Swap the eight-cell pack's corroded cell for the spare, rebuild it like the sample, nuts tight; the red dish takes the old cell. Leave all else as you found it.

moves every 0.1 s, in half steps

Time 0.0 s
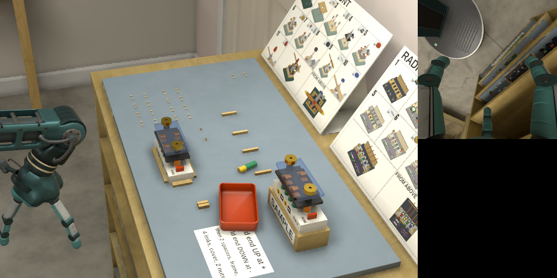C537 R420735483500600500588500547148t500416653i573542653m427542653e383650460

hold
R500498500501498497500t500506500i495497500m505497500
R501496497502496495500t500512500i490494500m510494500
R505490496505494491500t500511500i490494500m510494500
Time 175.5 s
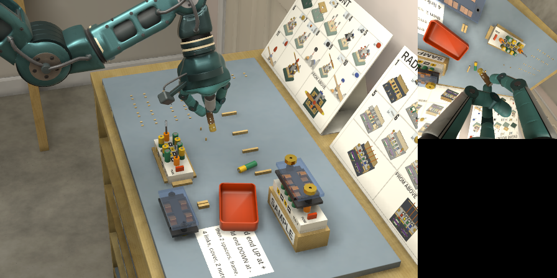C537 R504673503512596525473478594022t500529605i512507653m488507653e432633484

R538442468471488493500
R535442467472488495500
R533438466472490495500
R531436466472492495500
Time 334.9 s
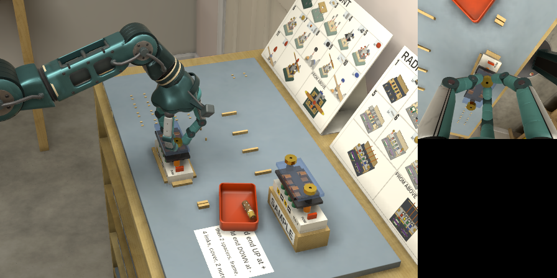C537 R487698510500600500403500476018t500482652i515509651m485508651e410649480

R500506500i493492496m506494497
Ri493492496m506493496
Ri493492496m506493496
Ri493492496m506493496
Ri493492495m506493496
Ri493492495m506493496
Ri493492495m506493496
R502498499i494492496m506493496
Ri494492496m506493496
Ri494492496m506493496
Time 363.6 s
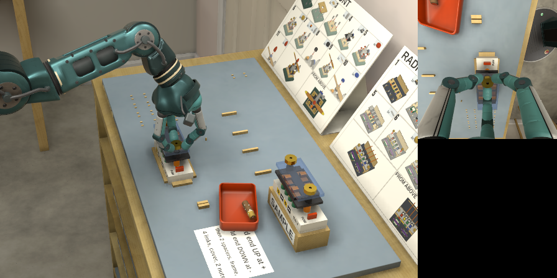C537 R487699510499600500405499530019t500482652i515509651m484509651e413647484

R501498502500606500500t500508496i491495495m510494495
R501498502500604500500t500508496i490494495
R501498502500604500500
R501498502500606500500
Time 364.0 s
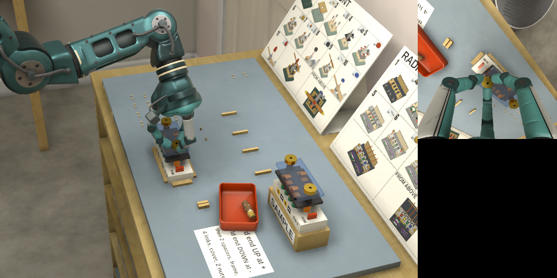C537 R487699510500600500453500588018t500483651i515509651m485509651e422640492

R502498504500606500500
R501498502500598500500
R500498500499562503500
hold
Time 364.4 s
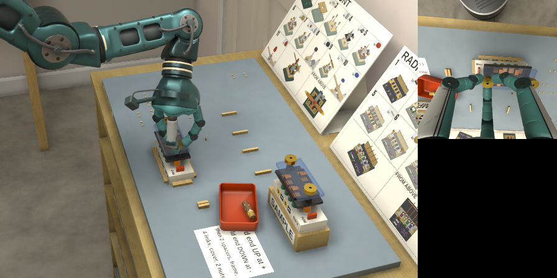C537 R487699510500600500517500599018t500483651i515509651m485509651e433631496

Rt500506497i492495496m508495496
R500496500502500499500t500505498i494496497m506496497
Ri494496497
Rm506496497
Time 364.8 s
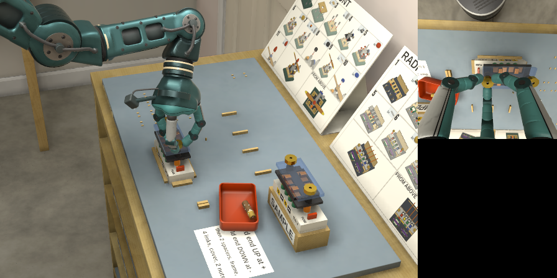C537 R487699510500600500518500598019t500482651i515509651m485509651e433631496

hold
hold
R501498502
hold
hold
R501498502
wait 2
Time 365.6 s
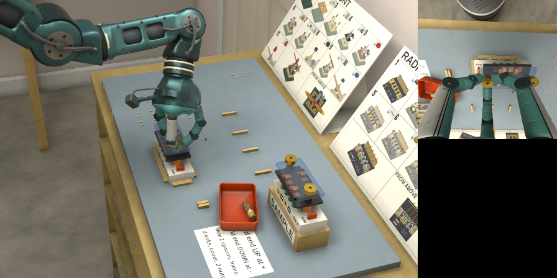C537 R487699510500600500518500598019t500482651i515509651m485509651e434630496

hold
R500498500t500503499i497498498m503498498
R500498500500498500500t500499500i499500500m501500500
R500498500500494500500i501500500m499500500
R500500500500484500500t500498500i501501500m499501500
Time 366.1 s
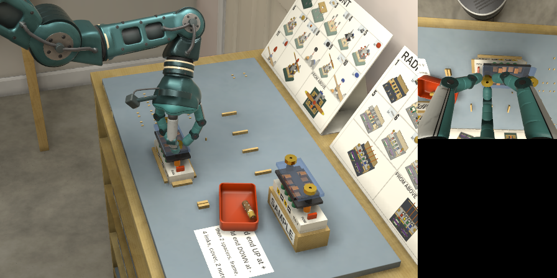C537 R487699510500600500515500599022t500480652i517510652m484509652e433631496

R500500500500450500500t500499500i502501500m498501500
R498500501500414500500t500498500i502501500m497502500
R497500499500398500500m498501500
R497500497500396500500t500498500i502501500m498501500
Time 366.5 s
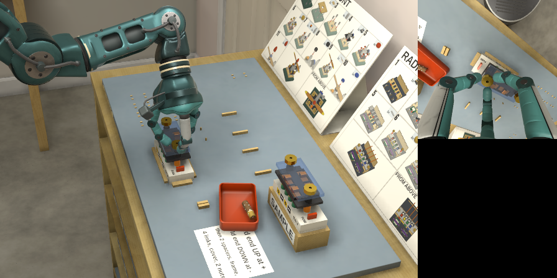C537 R487698510499600500454499589026t500478652i518511652m482511652e425638493

R497500497500394500500t500498500m498501500
R497502499500394500500i502501501m498501501
R499502498499396498500
R499500498502396499500
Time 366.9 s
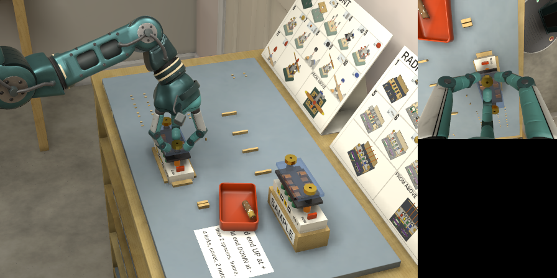C537 R487699510499600499405499531031t500477652i520512652m479512652e414646486

R499500498502394499500t500499500
R501500497501402497500
R501500497499440498500
R502500499500478500500
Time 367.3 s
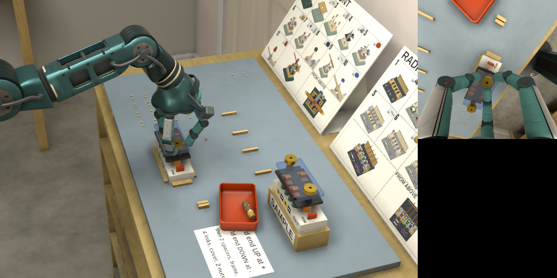C537 R487698510500600499403500476031t500476652i521512653m479512652e410649480

hold
hold
hold
hold
R497500499
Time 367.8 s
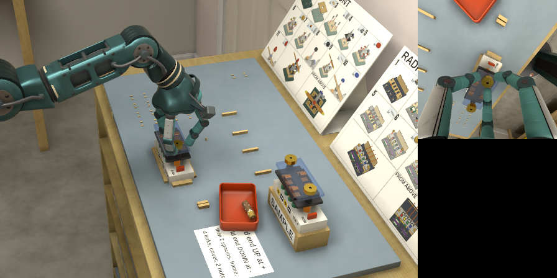C537 R487699510500600500403500475031t500476652i521512653m479512652e410649480

R497502499
hold
hold
hold
Rt500504501i495497500m505497500
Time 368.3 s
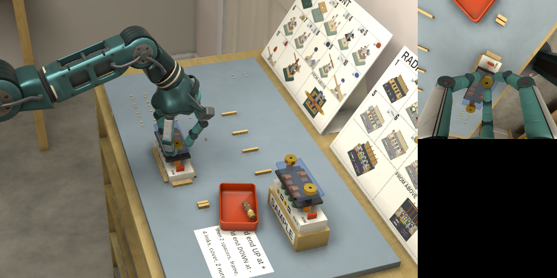C537 R487699510500600500403500475031t500476652i521512653m479512652e410649480

R500500500500502500500t500510501i491495500m509495500
R500500500500506500500t500502500i496498499m503498499
R500500500500516500500t500506497i492495496m508495496
R500500500500550500500t500509495i488493493m512493493
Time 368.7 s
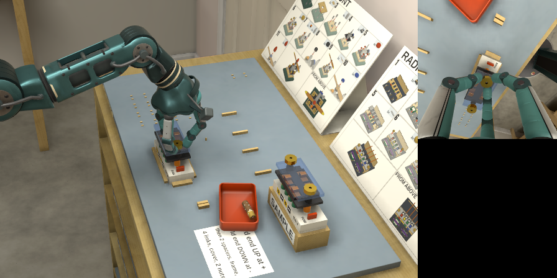C537 R487699510500600500402500481020t500480652i515509652m484509652e410649480

R500500500500584500500t500511495i487493493m513492493
R501498502500602500500i489493494
R501498502498606501500
R503498501498606501500
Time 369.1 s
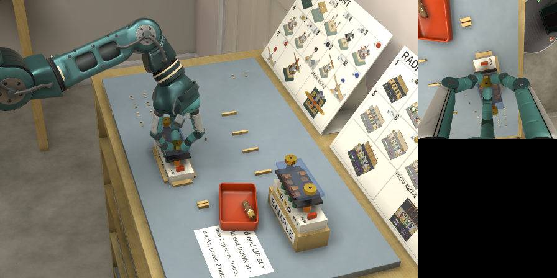C537 R487699510499600500412499548017t500481652i513508651m486508652e414646486

R502498499499604498500
R502498499499604498500
R502498499500606500500
R502498499501606502500
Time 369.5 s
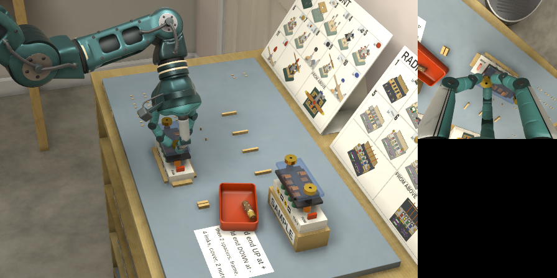C537 R487699510500600501472500596017t500482652i514508651m485508652e425638493

R501498497500598500500
R501498497498562501500
Rm512492493
Ri489493494m512492493
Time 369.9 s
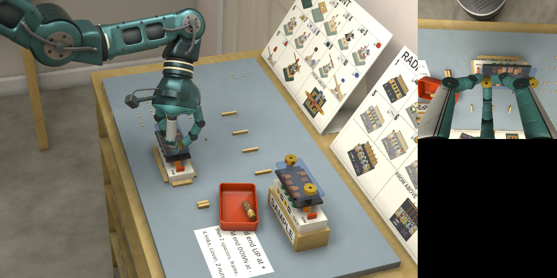C537 R487699511500600500518500598017t500482652i514508651m486508652e433631496

Ri489493494m512492493
R499498498502500499500i489493494m511492493
Ri489493494m511491493
R501498497t500507497i492495496m509494496
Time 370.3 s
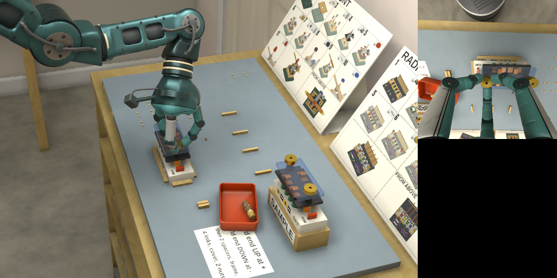C537 R487699510500600500519500598017t500482652i514508652m486508651e433631496

Rt500503499i497498499m503498499
R501498497500496500500t500499500i501500500m499500500
R501500497500492500500t500499500m499501500
R499500498502482499500t500498499i501501499m499501499
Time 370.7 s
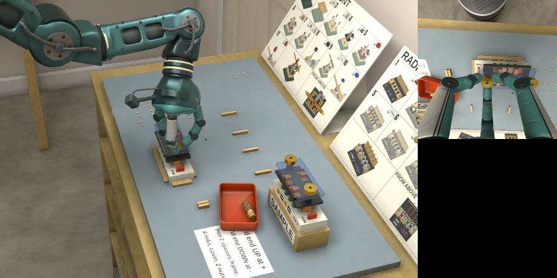C537 R487699510500600500515500599022t500480652i516509652m483510652e433631496

R500500500502448499500t500497500i501501499m499501499
R500502500500414500500t500497500i502501499m498501499
R498500501500398500500
R497500499500394500500i503502500m498501500
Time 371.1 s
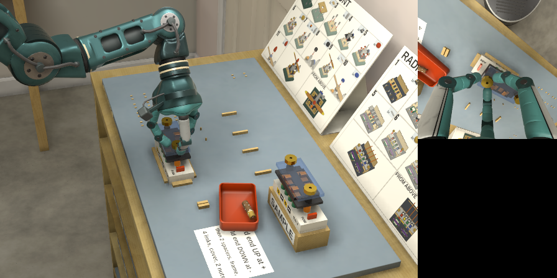C537 R487699510499600500454500589026t500477652i518510651m482511651e424639493

R497500499500394500500t500499501m498501501
R499502498500396500500i502501501m498501501
R499500498502396499500t500499500i501501501m498501501
R499500498502396499500t500499500
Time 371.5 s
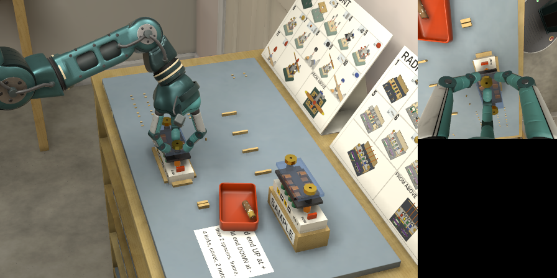C537 R487699510499600500405499531031t500476652i521512652m480512652e414647485

R499500498500396500500
R500500500499402498500
R502500499501438497500
hold
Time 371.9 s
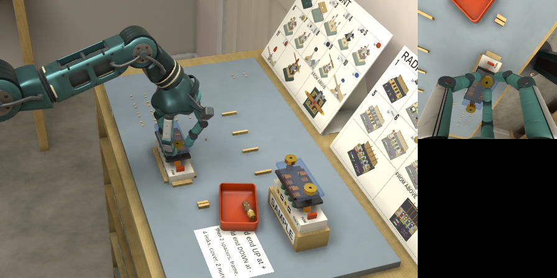C537 R487699510500600500403500476031t500476652i521512652m479512652e410649480

R500500500500496500500
hold
hold
Rt500503500i498499500m502499500
R500500500500504500500t500508500i493496500m507496500
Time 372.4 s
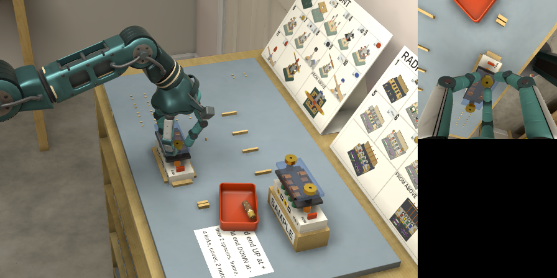C537 R487699510500600500403500475031t500476653i520512652m480512652e410649480

R500500500500508500500t500502499i498499499m502499499
R500500500501516502500t500505498i493496497m507496497
R500502500501548502500t500508496i490494495m510494495
R500500500500584500500t500510496i488493494m512493494
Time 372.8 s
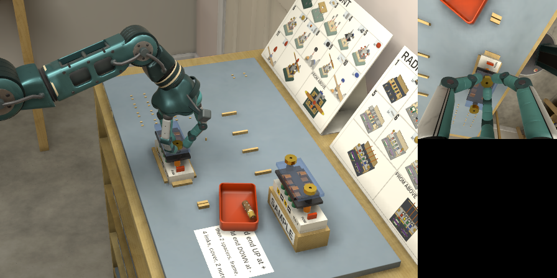C537 R487699510499600500400499493019t500481652i515509651m485509651e410649481

R500500500498602501500
R501500502498606501500
R501500502500606500500
R501498502499604498500
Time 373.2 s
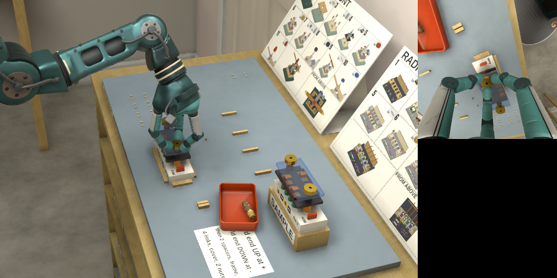C537 R487699510499600500423499564018t500482651i514508651m485509651e417644488

R501498502500604500500
R503500501500606500500
R503500501500606500500
R502498499498598501500
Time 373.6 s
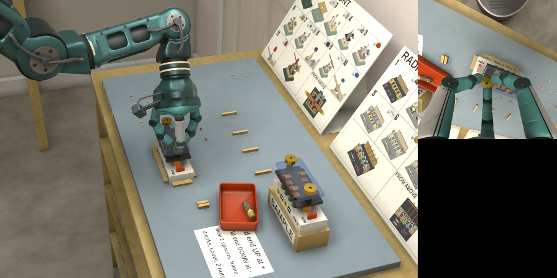C537 R487699510500600501491499600018t500482651i514508651m485509651e428635495

R502498499498562501500
hold
hold
hold
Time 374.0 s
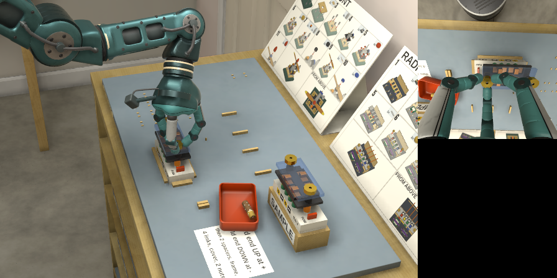C537 R487699510500600499518501598018t500482651i514508651m485509651e433631496

Rt500504498i495497497m505497497
R500500500503498501500t500499500i499500500m501500500
R500500500502494499500i501500500m499500500
R499500498500484500500t500499500i501501500m499501500
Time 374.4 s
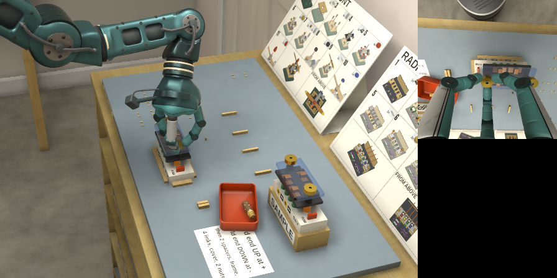C537 R487699510500600501516500599021t500480652i516509651m484509651e433631496

R500500500500450500500t500498500i502501500m498501500
R498500501500414500500m498501500
R497500499500398500500
R497500499500396500500t500499500i502501500m498501500
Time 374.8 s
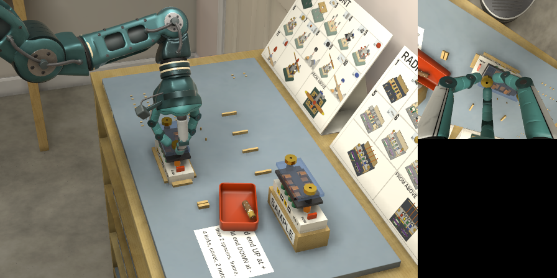C537 R487699510499600500463499593025t500478652i517510651m482510651e424639493

R497500499500396500500t500498501i503502501m498501501
R497502499500394500500m498501501
R499502498500394500500m498501501
R499500498502396499500t500499500
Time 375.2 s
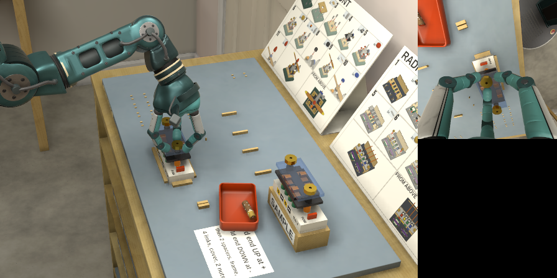C537 R487699510499600500408499540030t500477653i520512652m480511652e414646485

R499500498502396499500
R499500498501402497500
R501500497499438498500
R502500499499478498500
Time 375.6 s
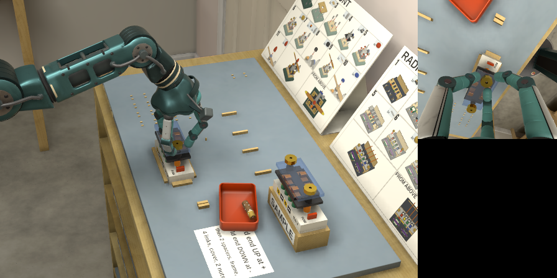C537 R487699510500600500403500477031t500476653i520512652m480512652e410649480

hold
hold
hold
R499500498
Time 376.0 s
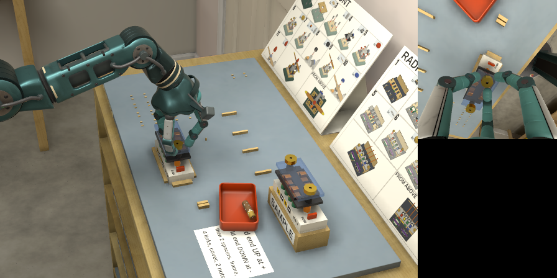C537 R487699510500600500403500475031t500476653i520512652m480512652e410649480

Rt500506500i495497500m505497500
Rt500511500i491495500m509495500
R500500500501504502500t500504498i495497498m505497498
R501500502500508500500t500506497i492495496m508495496
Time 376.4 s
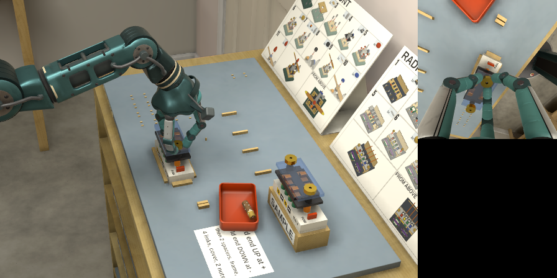C537 R487699510500600500403500477020t500481652i515509652m484509652e410649480

R500500500500532500500t500510494i488493492m512493492
R500498500500570500500i489493494
R501498502500596500500
R501498502500604500500i490494495m511493494
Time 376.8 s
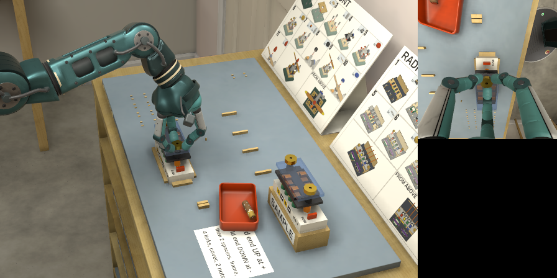C537 R487699510499600500405499530018t500482652i514508651m485508651e412648483

R503498501500606500500
R503498501498606501500
R503498501498606501500
R503498501500604500500
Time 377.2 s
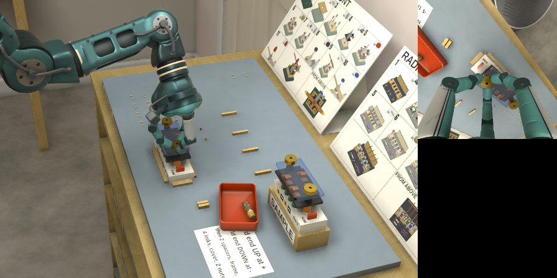C537 R487699510499600500454499589018t500482651i514508651m485508651e421641491

R503498501500604500500
R502498499500606500500
R502496499500582500500
R502496499500540500500
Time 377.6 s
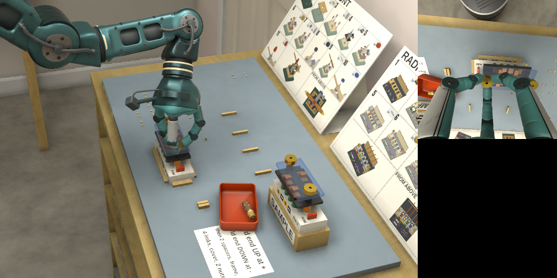C537 R487699510500600500517500599018t500482651i514508651m485508651e432631496

hold
R499498498501502502500
hold
R502498499t500509496i490493494m510493494
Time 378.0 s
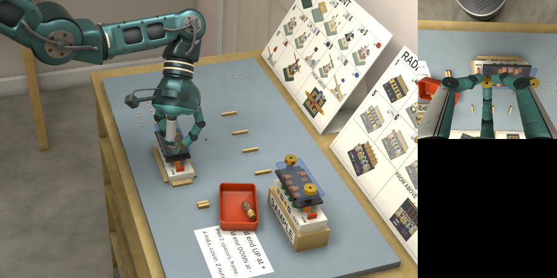C537 R487699510499600499519501598018t500482651i514508651m485508651e434630496

Ri490493494m510493494
R502498499502498499500i490493494m510492494
Ri490493494m510492494
Ri490493494m510492494
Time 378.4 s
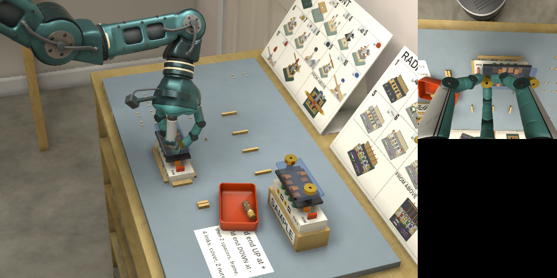C537 R487699510500600499519501598018t500482651i514508651m485508651e434630496

Rt500505498i495496497m505496497
Rt500501500i500500501m501500500
R500498500502496499500t500499500i501500500m499500500
R499498498502490499500t500498500i501501500m499501500
R499500498503466501500t500498500i501501499m498501500
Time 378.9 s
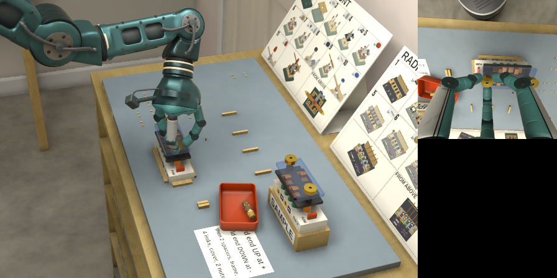C537 R487699510500600500516500599022t500480652i517510652m484509652e433631496

R500502500501430502500t500497499i502501499m498501499
R498502501500404500500t500498500
R497500499500396500500t500499500
R497500499500394500500t500499501i502501501m498501501
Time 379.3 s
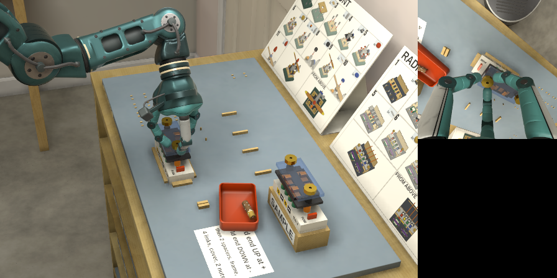C537 R487699510499600500455499589026t500478652i518511651m482510651e423640492

R497500499502394499500t500499501i502501501m498501502
R497502499502396499500t500498500m498501501
R499502498500396500500t500499500i502501500m498501500
R499500498499396498500t500499500m499501500
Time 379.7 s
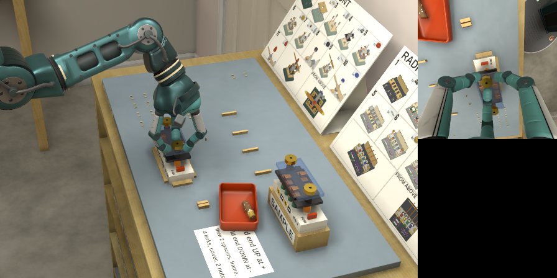C537 R487699510499600500405499531030t500476652i520512652m480512652e413647484

R499500498501396497500
R499500498502418499500
R501498497500460500500
hold
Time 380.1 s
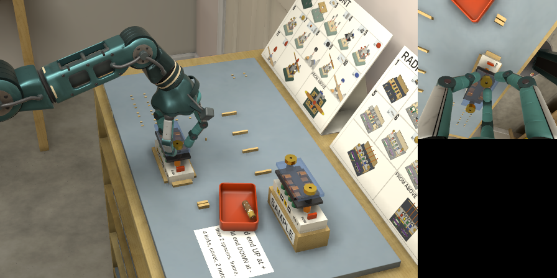C537 R487699510500600500403500475032t500476652i521512652m479512652e410649480

R500500500500498500500
hold
hold
R500500500500502500500t500505500i496498500m505497500
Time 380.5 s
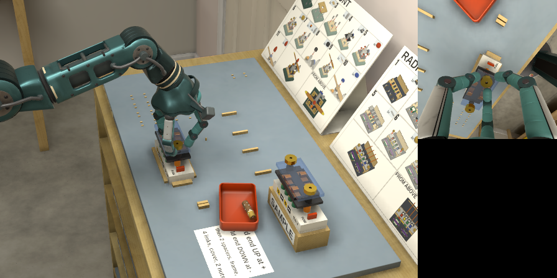C537 R487699510500600500403500474032t500476652i521512652m479512652e410649479

R500500500500504500500t500511500i491495500m509495500
R501500502500506500500t500502499i497498499m503498499
R501500502500516500500t500504497i494497496m506497496
R498502501500550500500t500508495i491495494m510494493
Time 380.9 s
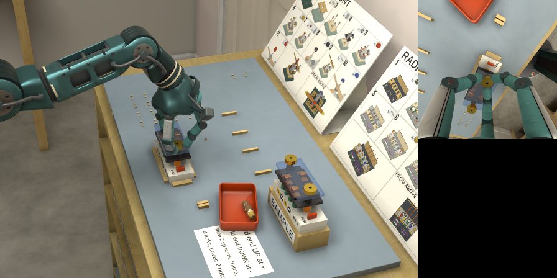C537 R487699510500600500402500481021t500480652i516509651m484509652e410649480

R498500501500586500500t500509496i490494495m511494494
R500498500500602500500t500507497i493496497m508495496
R501498502500604500500t500508496i492495496m509494495
R501498502500604500500t500508497
